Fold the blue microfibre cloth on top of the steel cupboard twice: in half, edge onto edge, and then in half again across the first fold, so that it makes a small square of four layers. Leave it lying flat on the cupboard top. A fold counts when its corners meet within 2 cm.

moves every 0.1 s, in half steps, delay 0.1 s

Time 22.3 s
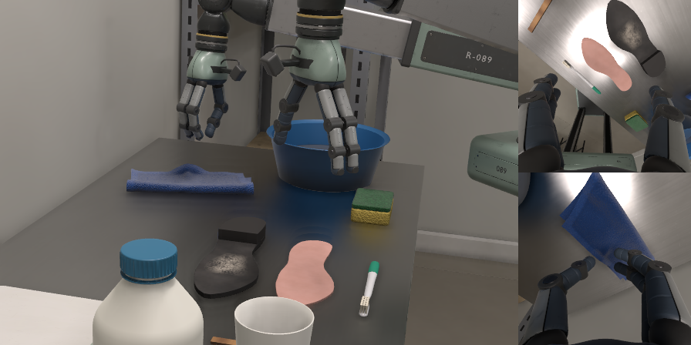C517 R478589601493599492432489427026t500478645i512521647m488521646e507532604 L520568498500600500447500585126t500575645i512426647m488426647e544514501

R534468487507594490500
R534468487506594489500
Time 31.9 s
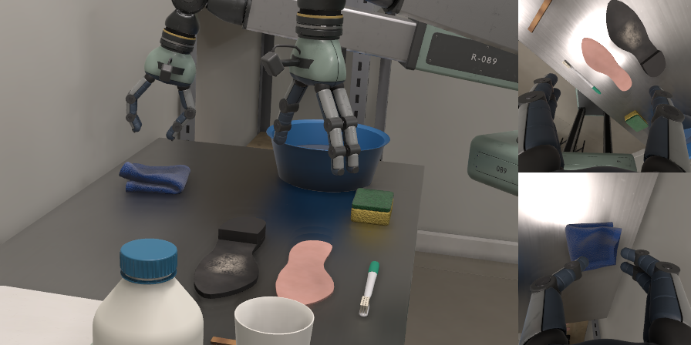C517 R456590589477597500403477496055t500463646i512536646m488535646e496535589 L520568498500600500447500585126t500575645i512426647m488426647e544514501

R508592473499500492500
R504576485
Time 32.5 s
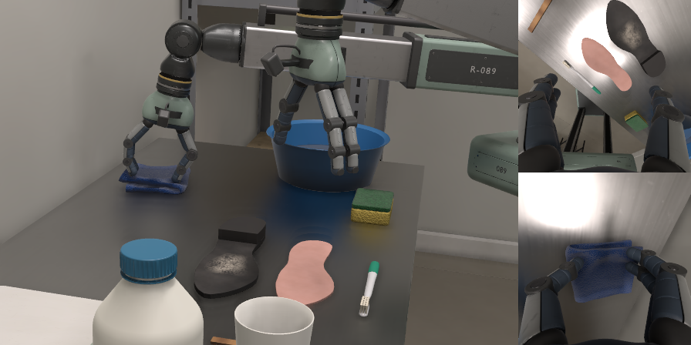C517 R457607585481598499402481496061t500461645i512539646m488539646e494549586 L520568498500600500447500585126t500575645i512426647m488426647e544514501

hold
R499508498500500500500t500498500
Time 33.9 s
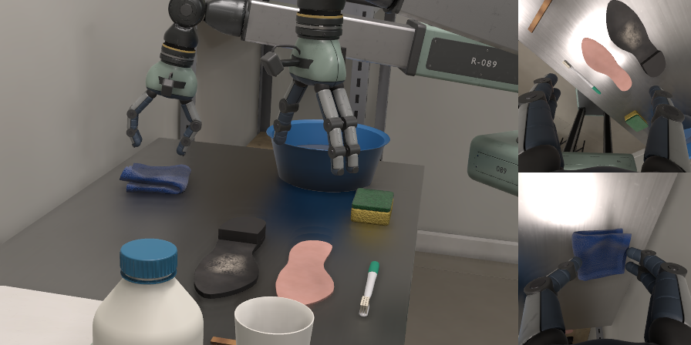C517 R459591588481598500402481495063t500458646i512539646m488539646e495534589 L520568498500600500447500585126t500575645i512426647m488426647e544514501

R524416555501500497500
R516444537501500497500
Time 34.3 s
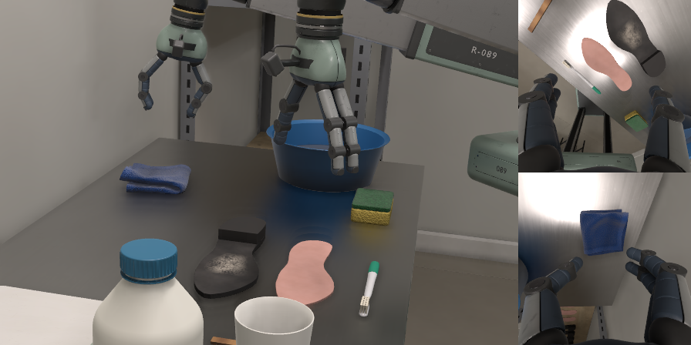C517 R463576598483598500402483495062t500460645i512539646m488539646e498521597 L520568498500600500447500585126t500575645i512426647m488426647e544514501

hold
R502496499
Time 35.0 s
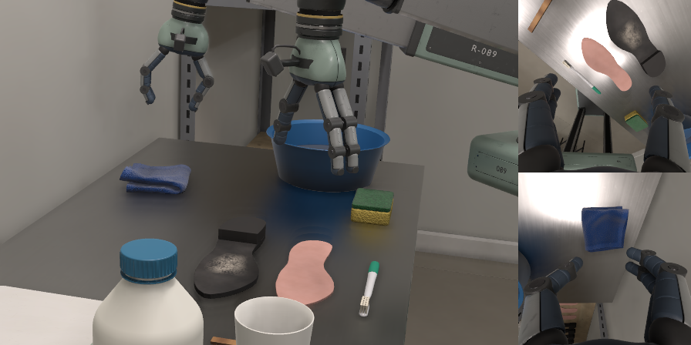C517 R463575598483599501402483495062t500460645i512539646m488539646e498521597 L520568498500600500447500585126t500575645i512426647m488426647e544514501

hold
hold
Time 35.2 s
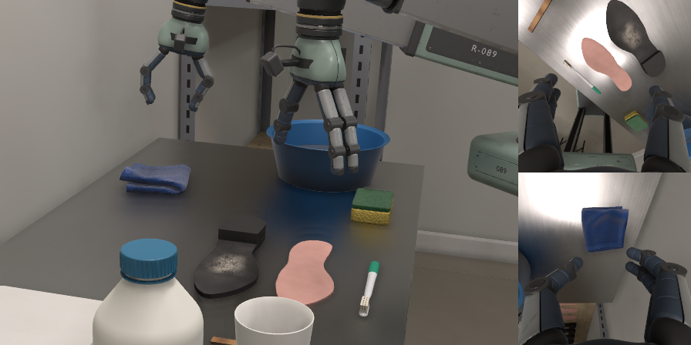C517 R463575598483599501402483495062t500460645i512539646m488539646e498521597 L520568498500600500447500585126t500575645i512426647m488426647e544514501

hold
hold
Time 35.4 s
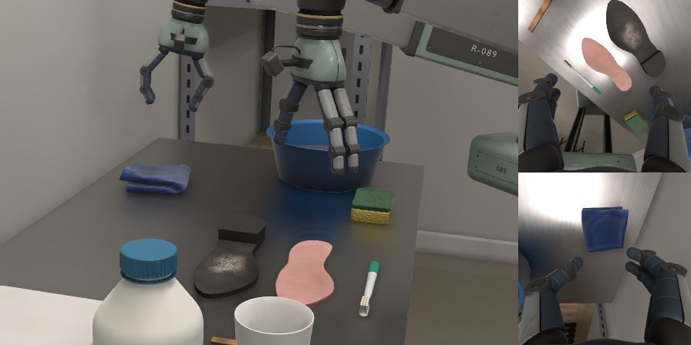C517 R463575598483599501402483495062t500460645i512539646m488539646e498521597 L520568498500600500447500585126t500575645i512426647m488426647e544514501

hold
hold
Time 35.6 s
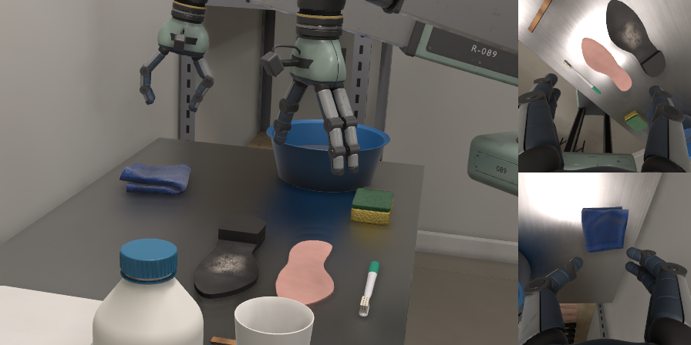C517 R463575598483599501402483495062t500460645i512539646m488539646e498521597 L520568498500600500447500585126t500575645i512426647m488426647e544514501

hold
hold
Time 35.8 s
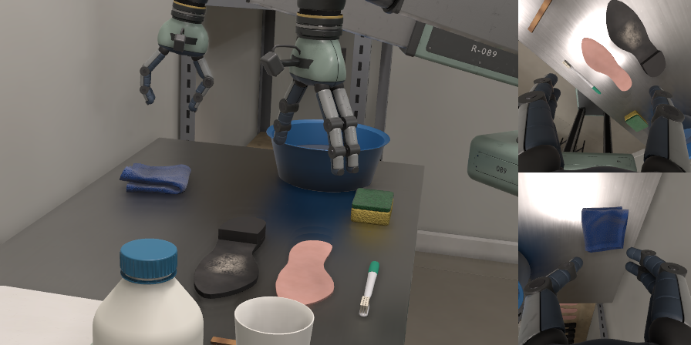C517 R463575598483599501402483495062t500460645i512539646m488539646e498521597 L520568498500600500447500585126t500575645i512426647m488426647e544514501

done
